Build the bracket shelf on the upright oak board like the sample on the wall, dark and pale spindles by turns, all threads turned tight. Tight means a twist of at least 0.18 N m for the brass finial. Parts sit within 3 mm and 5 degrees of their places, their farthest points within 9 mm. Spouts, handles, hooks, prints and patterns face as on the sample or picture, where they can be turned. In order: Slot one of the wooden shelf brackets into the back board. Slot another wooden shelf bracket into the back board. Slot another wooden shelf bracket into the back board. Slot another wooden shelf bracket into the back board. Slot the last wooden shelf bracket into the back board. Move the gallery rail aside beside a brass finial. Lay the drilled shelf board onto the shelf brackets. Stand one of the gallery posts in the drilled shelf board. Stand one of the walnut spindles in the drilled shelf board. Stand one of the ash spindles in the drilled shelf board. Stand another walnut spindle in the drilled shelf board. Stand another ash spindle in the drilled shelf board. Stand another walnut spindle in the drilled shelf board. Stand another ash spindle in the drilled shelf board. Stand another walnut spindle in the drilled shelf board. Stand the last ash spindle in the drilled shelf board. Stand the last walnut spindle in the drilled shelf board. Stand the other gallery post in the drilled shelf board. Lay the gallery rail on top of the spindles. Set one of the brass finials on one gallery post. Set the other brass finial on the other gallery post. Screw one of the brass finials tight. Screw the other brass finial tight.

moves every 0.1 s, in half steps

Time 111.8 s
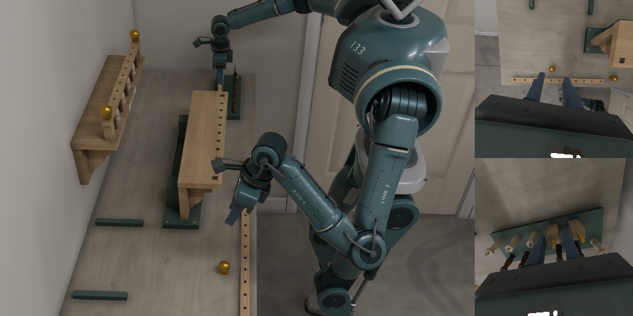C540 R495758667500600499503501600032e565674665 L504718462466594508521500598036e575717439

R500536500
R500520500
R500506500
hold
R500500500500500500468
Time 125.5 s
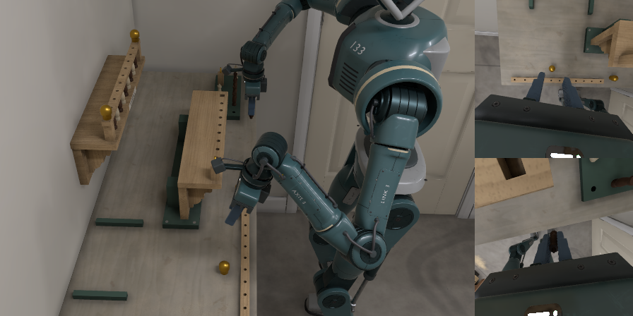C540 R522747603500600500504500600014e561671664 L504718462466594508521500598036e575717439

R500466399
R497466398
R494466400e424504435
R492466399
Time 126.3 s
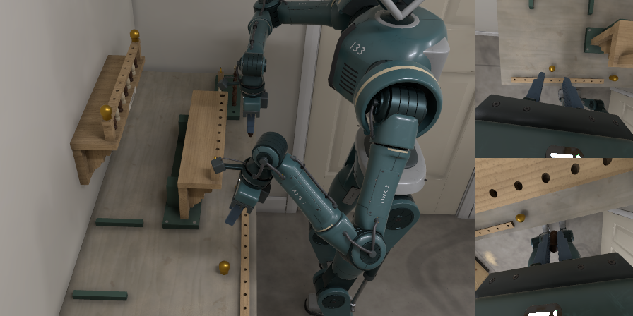C540 R519733563501600500503500600014e532674634 L504717462466594508521500598036e574717439

R475468403e455486405
R469468404e461482404
R463468405e469482406
R458468408
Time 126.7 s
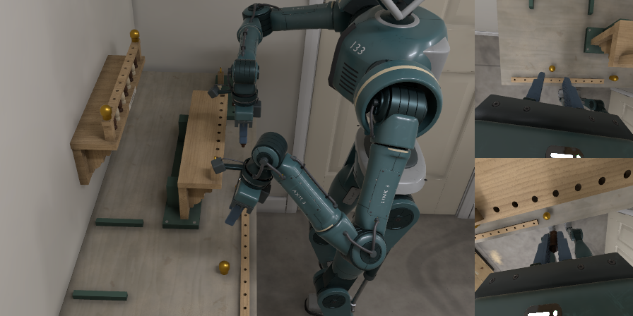C540 R512725539501600500503500600014e523671614 L504718462466594508521500598036e575717439

R447468414
R440472421
R437480439
R440490456
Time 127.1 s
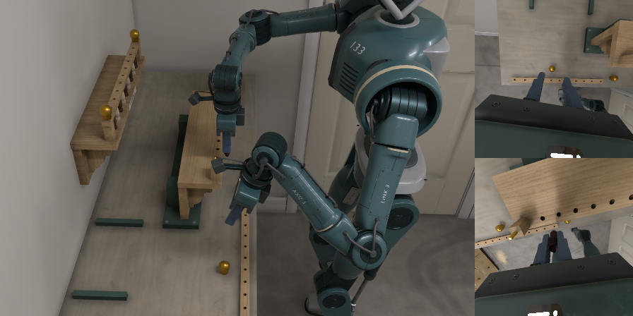C540 R500719522501600500503500600014e521667595 L504718462466594508521500598036e575717439

R459506477
R479520491
R492520499
R498514502
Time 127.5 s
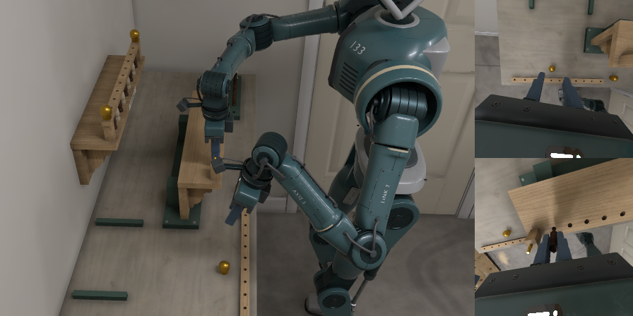C540 R495721519500600500503500600014e521667589 L504718462466594508521500598036e575717439

hold
hold
hold
R500508500
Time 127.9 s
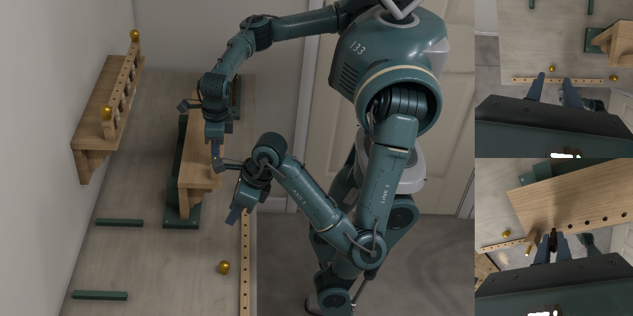C540 R495722519500600500503500600014e521668590 L504718462466594508521500598036e575717439

R500516500
R500520500
R500520500
R500522500
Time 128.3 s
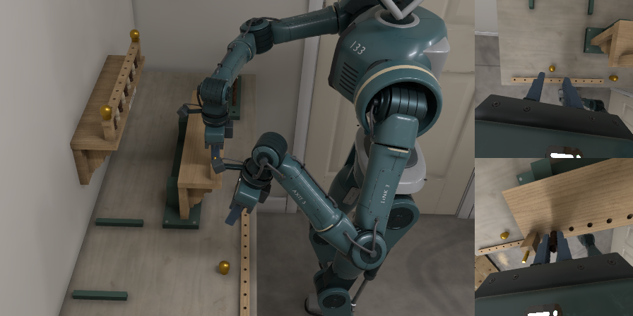C540 R495726519500600500503500600014e522670589 L504717462466594508521500598036e575717439

R500524502
R500522502
hold
hold
R500508502
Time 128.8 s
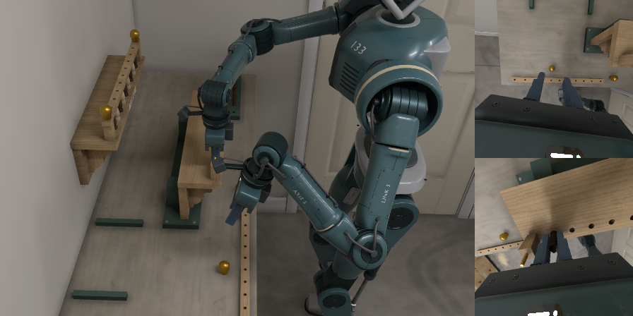C540 R495727519500600499503501600014e522671589 L504717462465594508521500598036e575717439

R500504500500500500512
R500502500
hold
hold
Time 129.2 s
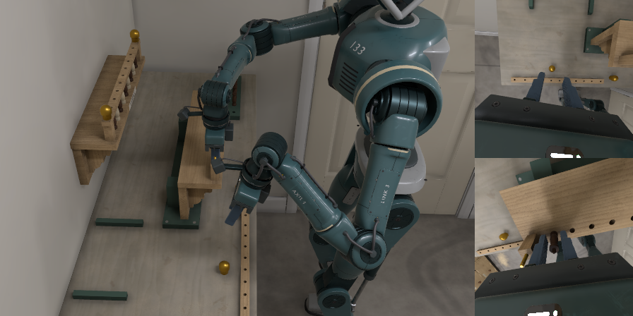C540 R495728519500600500503500600026e522671590 L504718462466594508521500598036e575717439

hold
hold
R500478500e496480501
R500454502
R499436508
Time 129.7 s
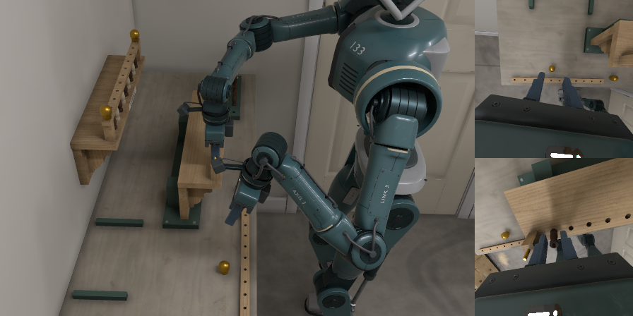C540 R495723519500600500503500600026e521668590 L504718462466594508521500598036e574717439

R499430518
R500432547
R499440577
R501452595
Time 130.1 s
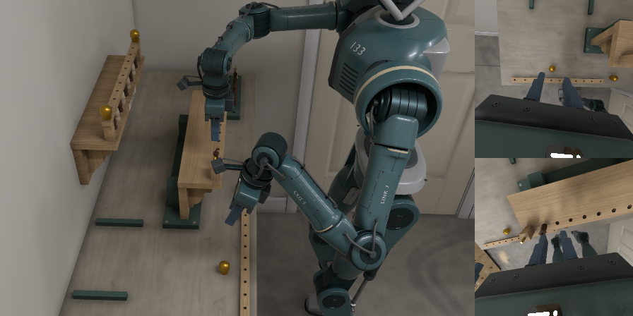C540 R494709529500600499503501600026e520662600 L504718462466594508521500598036e574717439

R500464601e509482593
R499476605
R499482607
R501488608
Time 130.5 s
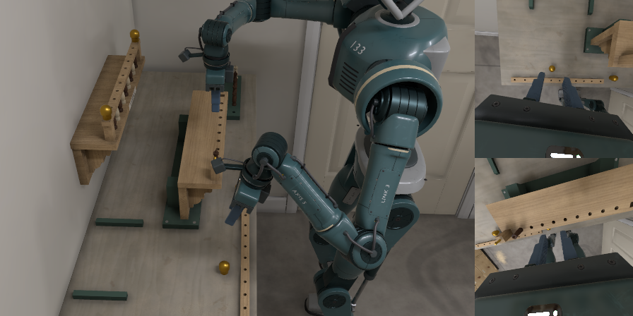C540 R494703551499600499503501600026e524659620 L504718462466594508521500598036e575717439

R501492608502500498500
R501496608
R501498608e545494582
R500502609
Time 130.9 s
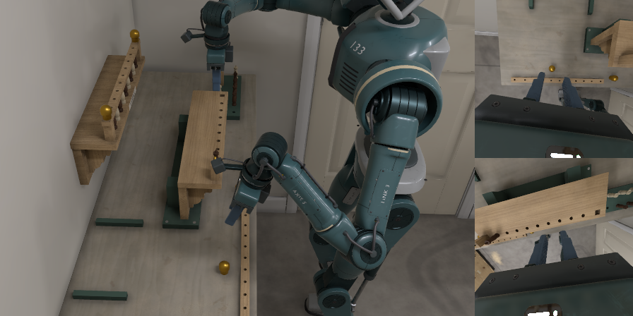C540 R494701575500600500503500600026e532659639 L504718462466594508521499598036e574718439

R499506607
R499512607
R499520605
R499528603
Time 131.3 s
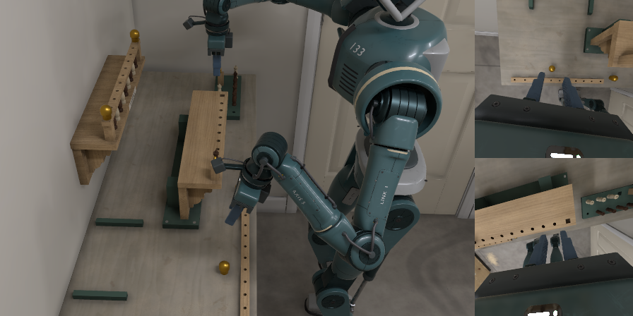C540 R494704598500600500503500600026e544661653 L504717462466594508521500598036e574718439

R500538599
R501550595e552508539
R500562589
R499574579
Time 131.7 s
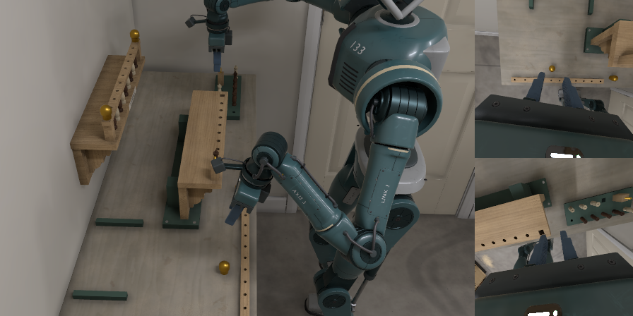C540 R494714618500600500503500600026e555663662 L504717462466594508521500598036e575717439

R499582567
R499590557 L500500500
R501594545
R499590532
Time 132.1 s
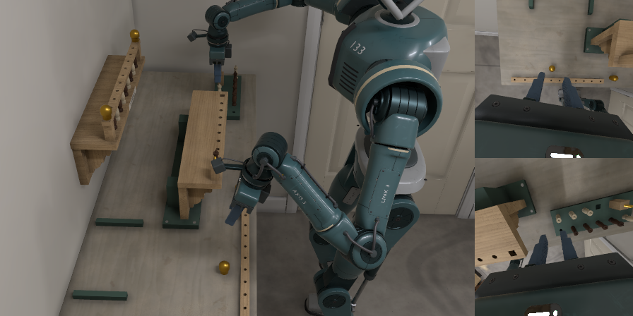C540 R493734631500600500503500600026e560669664 L504718462466594508521500598036e575717439

R499580520
R501564508
R502546502
R500524500e494502497
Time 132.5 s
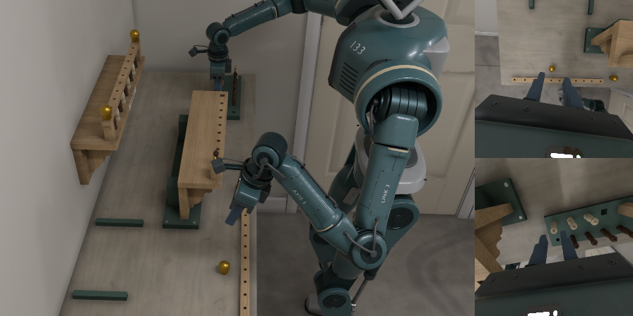C540 R494747634500600500503500600026e560674663 L504718462466594508521500598036e575717439

hold
hold
hold
R500518500
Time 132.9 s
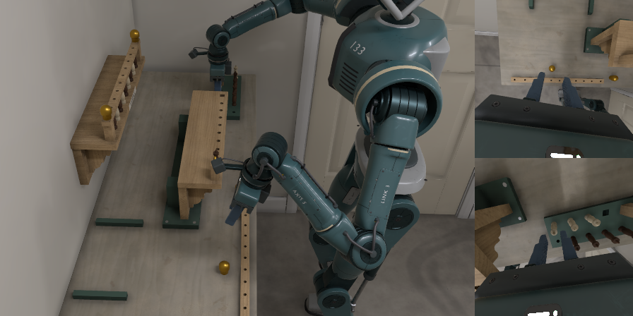C540 R493749634500600500503500600026e560673663 L504718462466594508521500598036e575717439

R498538500
R498550500
R500550500
R500544500500498500500
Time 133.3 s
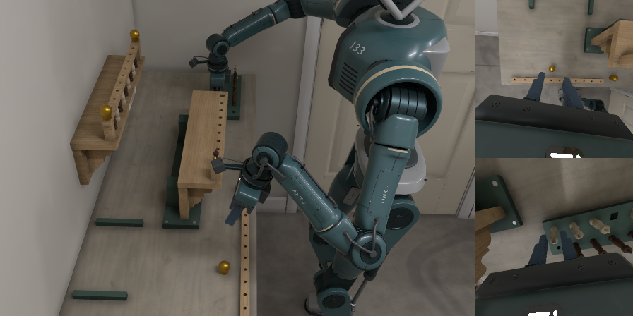C540 R493758633500600500503500600026e559677661 L504718462466594508521500598036e575717439

R500536500
R500520500
hold
hold
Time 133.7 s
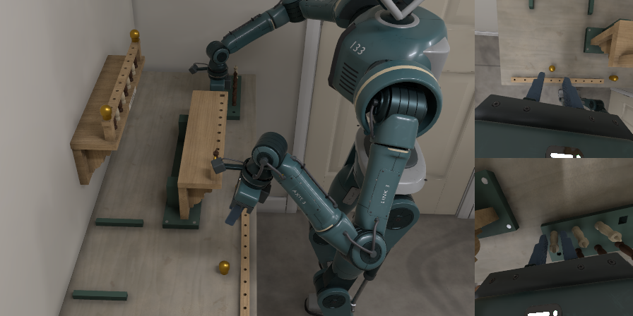C540 R493763634500600500503500600026e558679660 L504718462466594508521500598036e575717439

R500498500500500500474
hold
R500500500
hold
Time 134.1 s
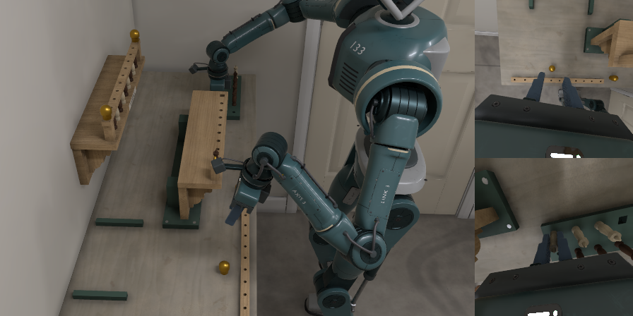C540 R493763634500600500503500600014e558679660 L504718462466594508521500598036e575717439

hold
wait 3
R500480500
R500458498
R499438494
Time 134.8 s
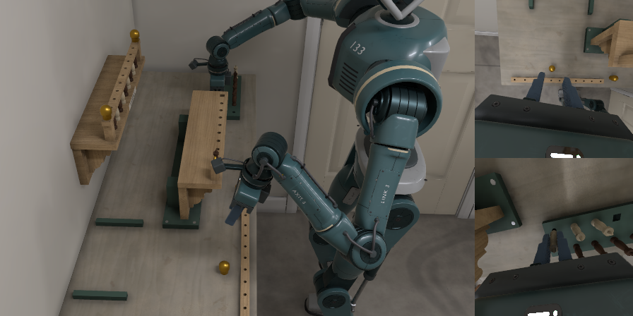C540 R493757633500600500502500600014e559677661 L504718462466594508521500598036e575717439

R500424488
R499410480e502464511
R500402474
R502400466
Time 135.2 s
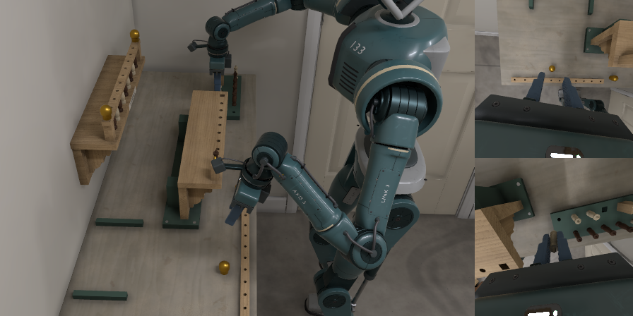C540 R493737629500600500503500600014e559670663 L504718462466594508521500598036e575717439

R501402458
R500406449
R499412443
R501420433e465476480
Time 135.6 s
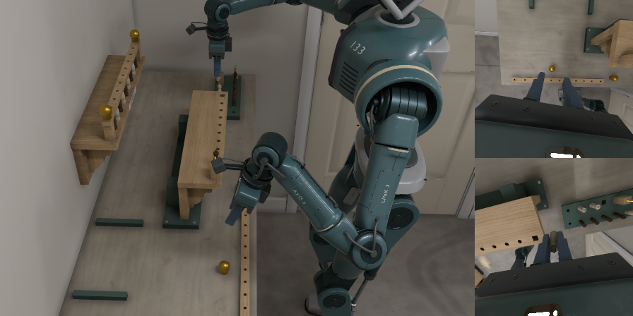C540 R493717617500600500503500600014e556665662 L504718462466594508521500598036e575717439

R501428423e460474475
R500442413
R501452407
R500464401
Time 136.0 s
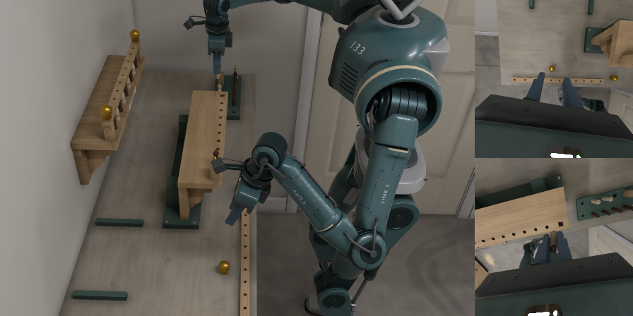C540 R494706601500600500502500600014e546661655 L504718462466594508521500598036e575717439

R501476397
R499490394
R501500395e448498433
R501508395e451496427
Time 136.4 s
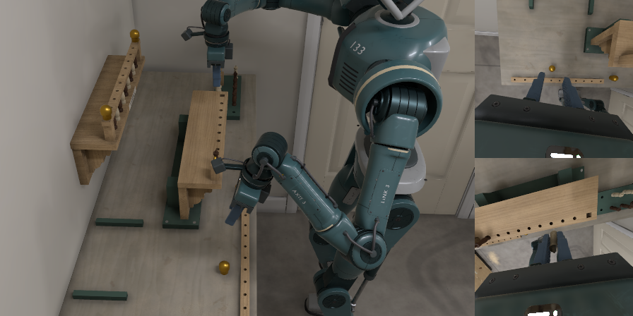C540 R494703576501600501502499600014e534660641 L504718462466594508521500598036e575717439

R501514395e456504424
R501522395e462508425
R501528397
R498528398
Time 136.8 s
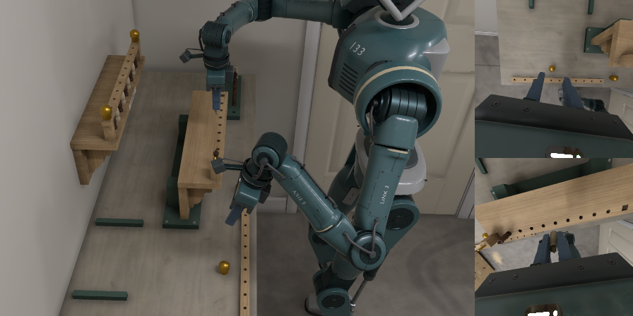C540 R494708553501600501502499600014e525662624 L504718462466594508521500598036e574718439

R500532401
R501538405
R502536413
R501530435
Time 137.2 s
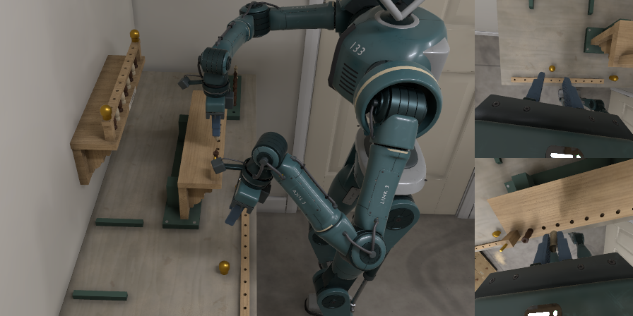C540 R495715533501600501502499600014e521665605 L504718462466594508521500598036e574717439

R499526457
R500526476
R500526486
R499520494
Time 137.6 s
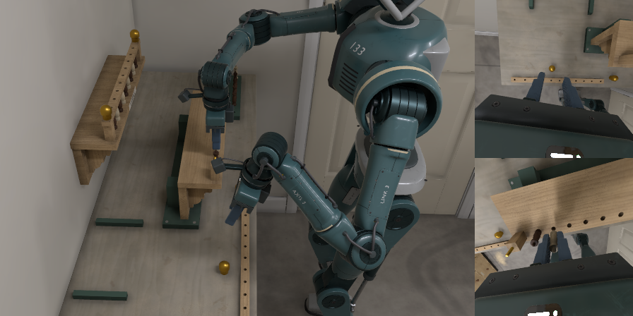C540 R495721528500600500502500600014e521668599 L504718462466594508521500598036e574717439

R500510500
R500504502
hold
R500500500
hold
R500500500
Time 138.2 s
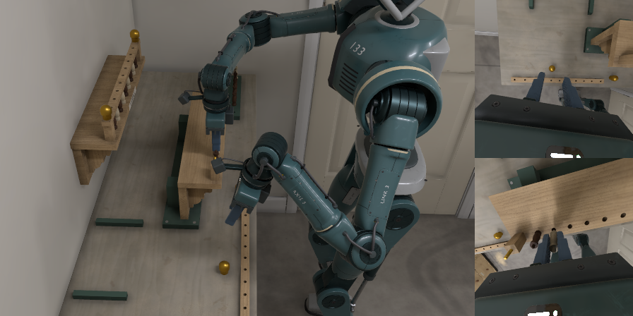C540 R495722528500600500502500600014e521669599 L504718462466594508521500598036e574718439

R500508500
R500516500e500498500
R500520500e500502498
R498518500
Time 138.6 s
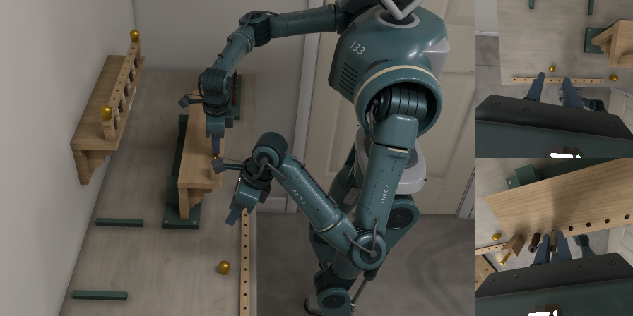C540 R495725528500600500502500600014e521669599 L504718462466594508521500598036e575717439

R500522500
R500524500
R500520500
hold
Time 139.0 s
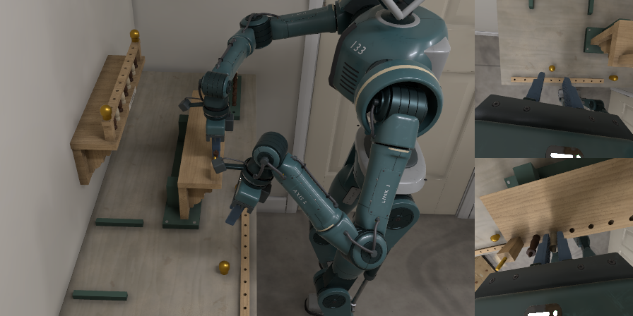C540 R495727528500600500502500600014e521671599 L504717462465594508521500598036e575717439

hold
R500508500
R500502500500500500512
hold
hold
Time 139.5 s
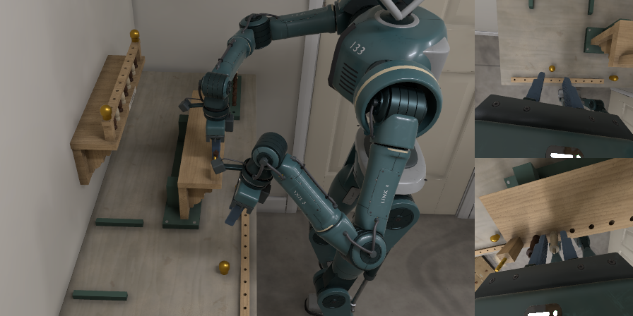C540 R495728528500600500502500600026e521671599 L504718462466594508521500598036e575717439

hold
hold
hold
R500478500
R502454502
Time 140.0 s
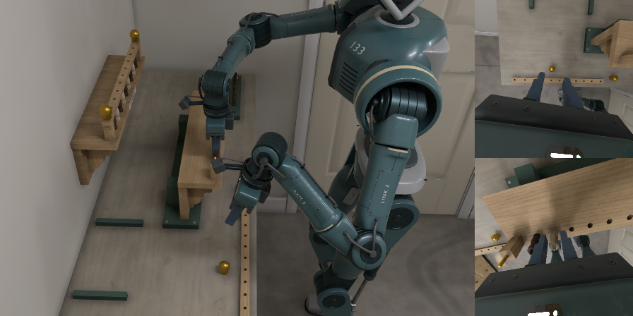C540 R495724528500600500502500600026e521670599 L504718462466594508521500598036e575717439

R509440508
R519438517
R536448542
R551464569e507482578
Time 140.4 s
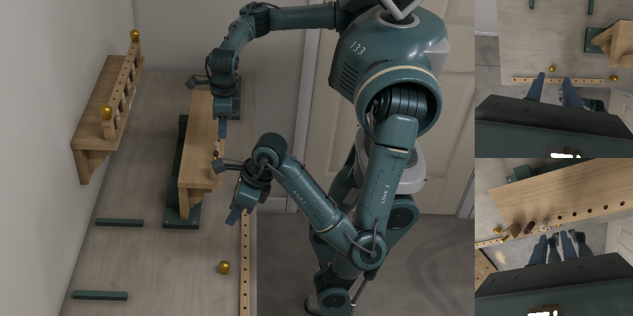C540 R501713535500600500502500600026e521665605 L504718462466594508521500598036e575717439

R550482589
R540496600
R529508604
R523516605
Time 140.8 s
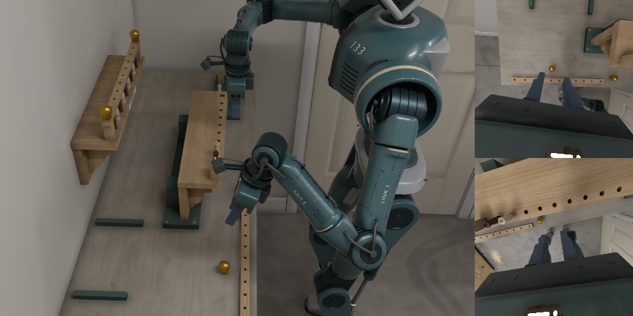C540 R508712556499600500502500600026e526665626 L504718462466594508521499598036e575717439

R517522604
R513526606
R509528605
R505530602
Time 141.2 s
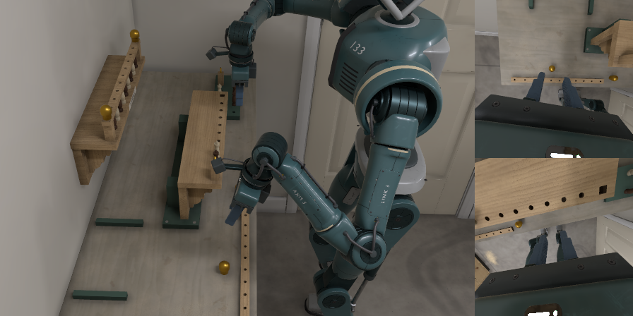C540 R511717579500600500502500600026e538668646 L504718462466594508521500598036e575717439

R503532602e569496572
R501534604
R499534603
R498536601
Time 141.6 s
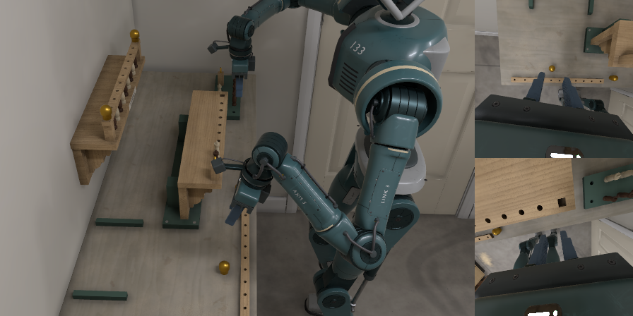C540 R511725601500600500502500600026e554667661 L504718462466594508521500598036e575717439

R496536601
R496538601
R494538600
R494540598
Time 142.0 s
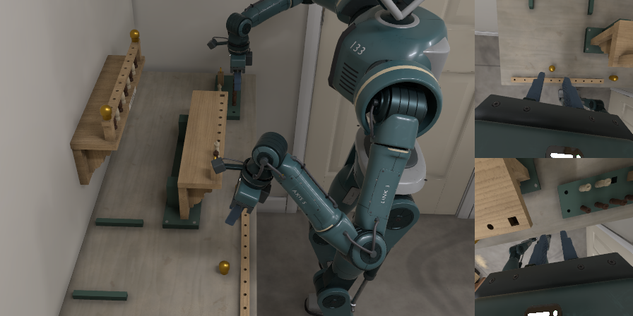C540 R509733623500600499502501600026e567667668 L504718462466594508521500598036e575717439

R492540598
R493542594
R493542580
R494542562
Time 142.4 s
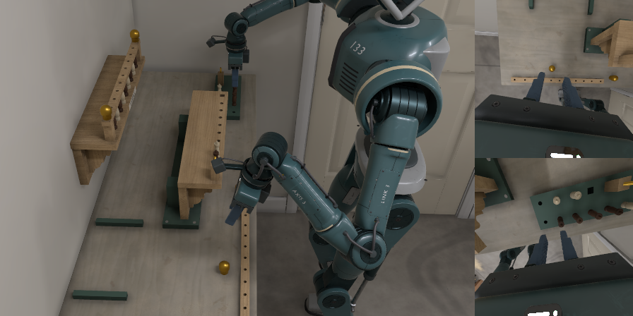C540 R508742641500600499503501600026e574667671 L504718462466594508521500598036e575717439

R496542536e500500500
R500538514
R500522502500500500500
hold
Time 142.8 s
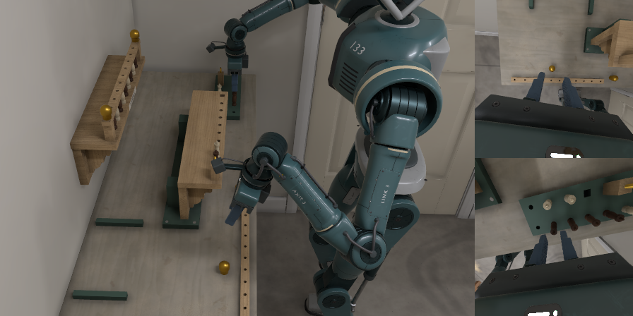C540 R508749644500600499502501600026e574668670 L504718462466594508521500598036e575717439

hold
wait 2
R498518500
R498536502
R500548500
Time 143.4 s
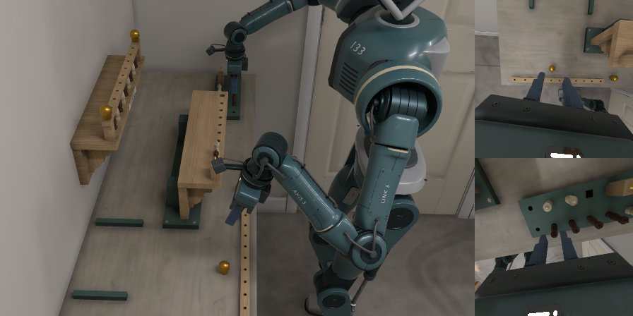C540 R507753644500600499503501600026e573669670 L504718462466594508521500598036e575717439

R502550500
R502546500
R500536500
R500520498
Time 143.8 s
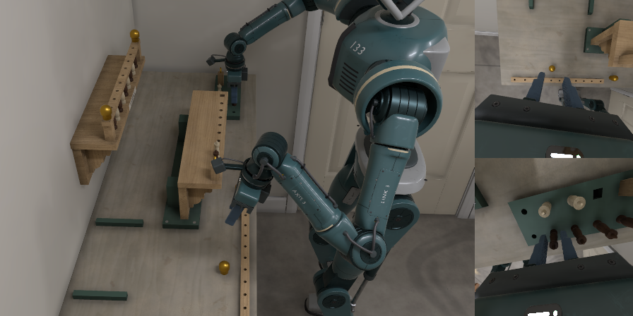C540 R508762644500600499503501600026e571673668 L504718462466594508521500598036e575717439

R500506500
hold
R500500500500502500474
hold
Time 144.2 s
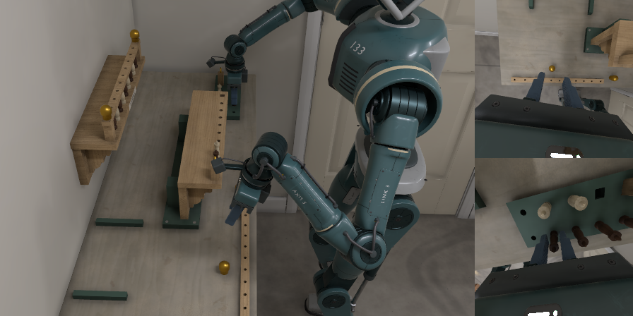C540 R508763644500600499503501600023e570673668 L504718462466594508521500598036e575717439

R500500500500500500500
hold
hold
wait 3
R500480498
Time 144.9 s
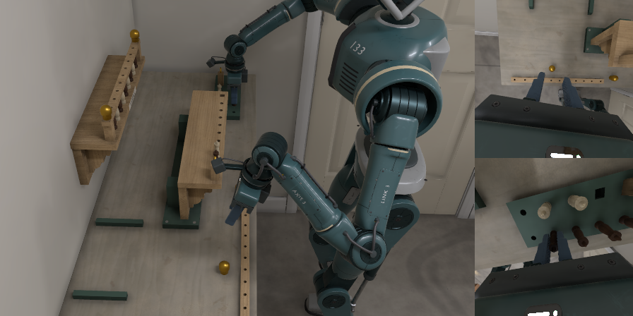C540 R508763644500600499503501600014e570673668 L504718462466594508521500598036e575717439

R501460492
R503448470
R505450446
R506448426
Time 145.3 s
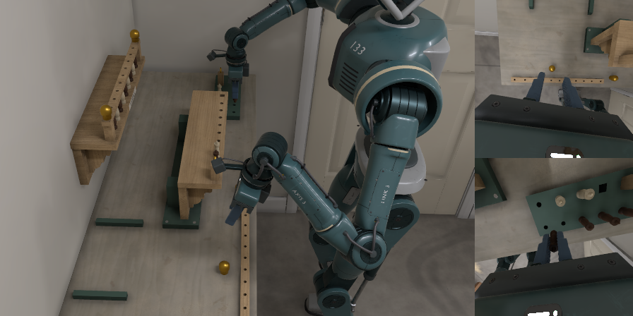C540 R508752636500600499503501600014e572671669 L504718462466594508521500598036e575717439

R506446412
R507446406
R508448404e460494483
R506448404
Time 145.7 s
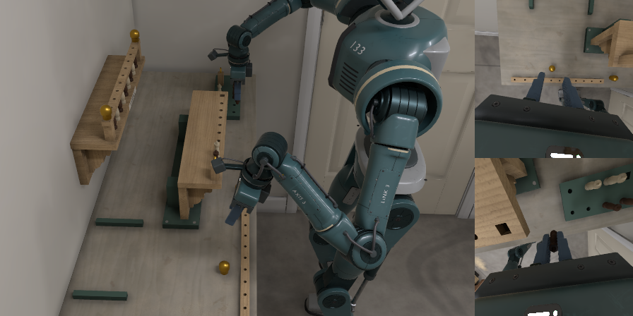C540 R510740616500600500503500600014e566670667 L504717462466594508521500598036e575717439

R505448406
R504450403
R502450403
R500452403
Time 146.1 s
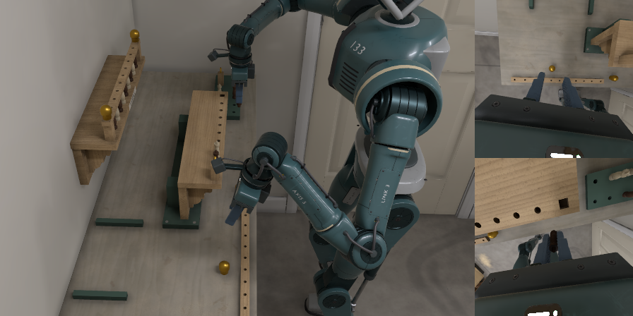C540 R511729595500600500503500600014e554670660 L504718462466594508521500598036e575717439

R500454403e432494446
R498456400e429490438
R494458400
R490460399
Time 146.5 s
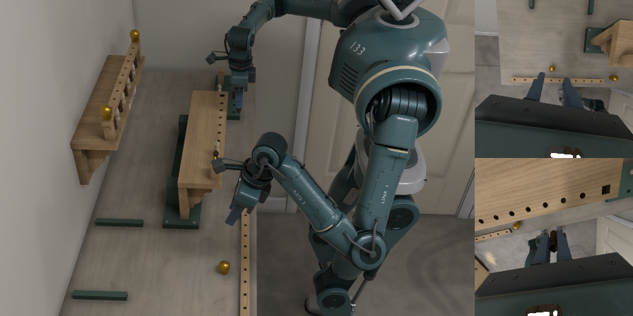C540 R510719574501600500503500600014e539669646 L504718462466594508521500598036e574717439

R488464399
R480468397
R474476398
R463490403
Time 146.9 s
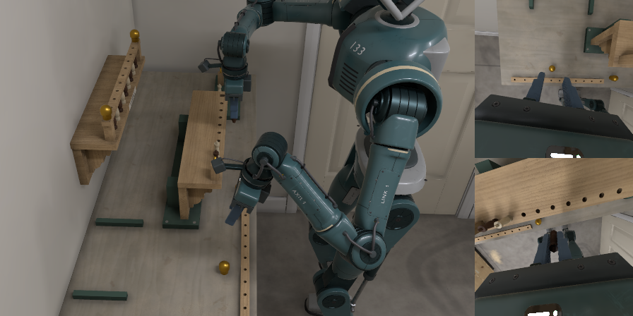C540 R507714555501600500503500600014e527667627 L504718462466594508521500598036e574717439

R452504409e469490408
R451518431
R457528456
R471534479
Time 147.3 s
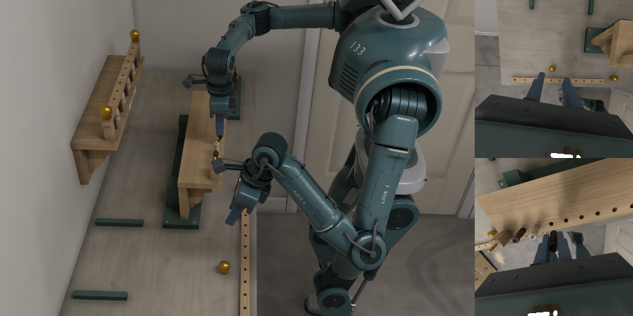C540 R496718538501600500503500600014e522667610 L504718462466594508521500598036e575717439

R485532491
R494524497
R498514502
hold
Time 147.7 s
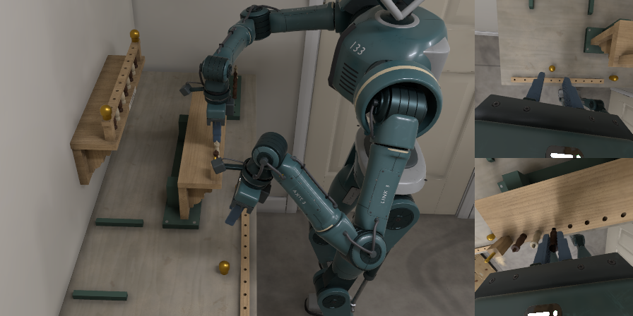C540 R495722538500600500503500600014e522669609 L504718462466594508521500598036e575717439

hold
hold
R500508500
R500516500
R500520500
